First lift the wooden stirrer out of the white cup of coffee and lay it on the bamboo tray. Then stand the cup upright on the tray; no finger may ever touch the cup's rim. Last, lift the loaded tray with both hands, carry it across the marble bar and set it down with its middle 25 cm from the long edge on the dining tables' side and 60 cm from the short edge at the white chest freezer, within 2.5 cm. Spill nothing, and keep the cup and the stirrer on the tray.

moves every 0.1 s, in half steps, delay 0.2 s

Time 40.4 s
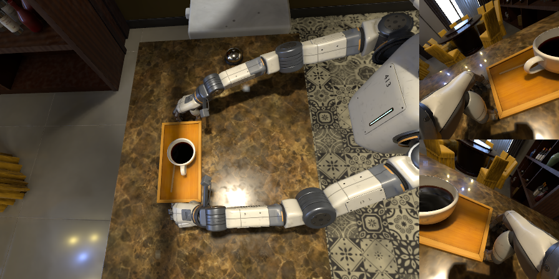C570 R453704344492598481401494512053t506515623i516583625m504581625r488582621l473584609e546653371 L455703258493598520599505509054t515487624i521418625m504419625r488418622l473416609e549658254

Lt510503500i505499500
hold
hold
hold
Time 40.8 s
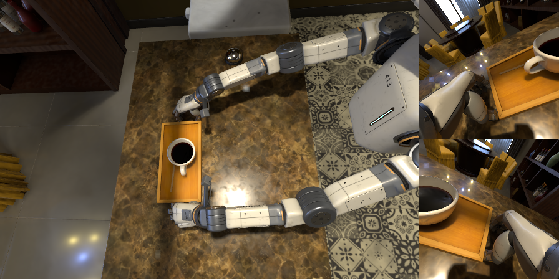C570 R453704344492598481401494512053t506514623i516583625m504581625r488582621l473584609e546653370 L455703258493598520599506509054t515488624i521419625m504419625r488418622l473416609e549658254

hold
hold
hold
R505508475 L498502521
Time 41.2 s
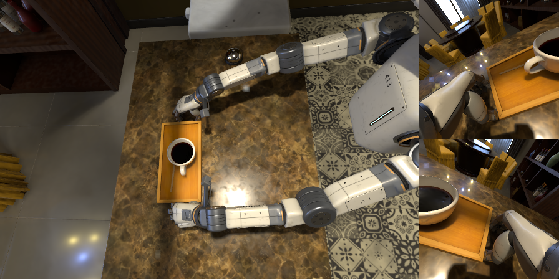C570 R453704344492598481401494512053t506514623i516583625m504581625r488582621l473584609e546653370 L455703258493598520599506509054t515488624i521419625m504419625r488418622l473416609e549658254

R503506484 L500500513i505499501
R505504494 L502500499t509502500
R504500505 L505496490
R507490515t505499501 L510484484t505502500
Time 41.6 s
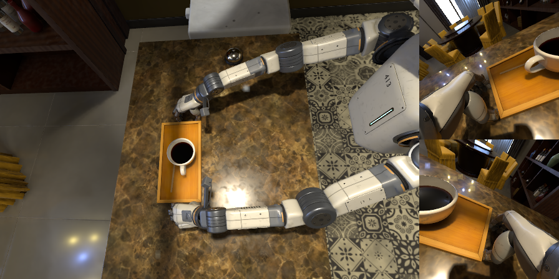C570 R453704345492598480401494511053t509514623i518583625m504581625r488582621l473584609e546653371 L455703257493598521599506508054t517488624i523419626m504419625r488418622l473416609e549658254

R509474520 L512472479t502502500
R514454525t501498501 L519458475t498500500i496500499
R525444528t501499500 L530450476t493499500i495501499
R547444529 L547446477t493498500
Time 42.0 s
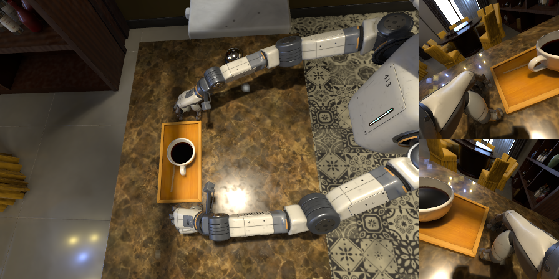C570 R455700348492597478401494510053t514513624i521581626m504581625r488582621l473584609e547655377 L457699254493597522600506507056t523490624i526418626m504419625r488418622l473416609e551659250

R564448530t500495500i500505500m500505501r500505500l500504500 L565444480t495504500i499495500m500495500r500494500l500495500
R567452527t500483500i500517500m500517501r500517500l500512497 L568448483t498516500i500483500m500483500r500483499l499485496
R558460524t500477499i500521500m500524500r500521500l500517494 L558458486t500520500i500479500m500477500r500479500l500483494
R541472516t500482498 L542470487t500518498m500482499l500487494
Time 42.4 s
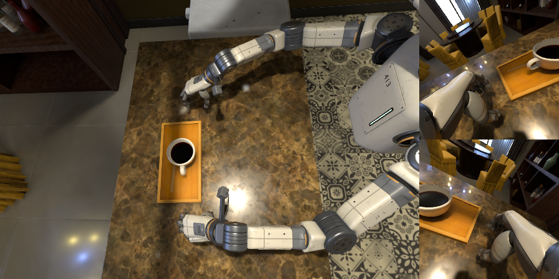C570 R466688354491597478401494511060t515510625i521584626m504585626r488585622l472587609e551655394 L469687249492597522600506508060t515491625i521415625m504416626r488415622l473412609e560661239

R524484509t500491498i500507499r500507500l500508496 L525482492i500493498m500491499r500492500l500493496
R512492505i500504499r500504500l499504498 L511492496499500498500i500497499r500496499
hold
Lr500498500
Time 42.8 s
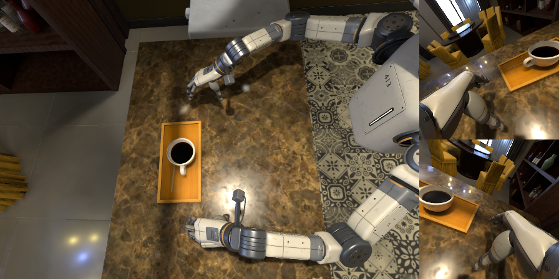C570 R473683357492597478401494510096t515489623i521604625m504606625r487605622l473603603e556655404 L477681247492597522600506508096t515511623i521398625m504394625r488395622l473397603e567662232

hold
hold
hold
hold
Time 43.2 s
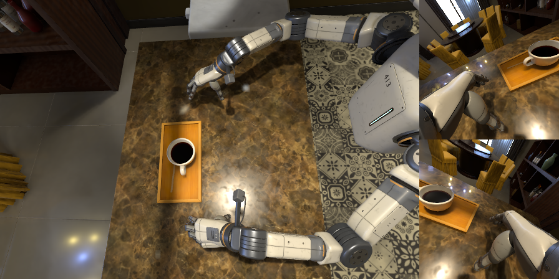C570 R474683358492597478401494510096t515488623i521606624m504606625r487607622l472605602e556655404 L477681247493597522600505508096t515512623i521394624m504394625r488393622l473398603e567662232

hold
hold
hold
hold
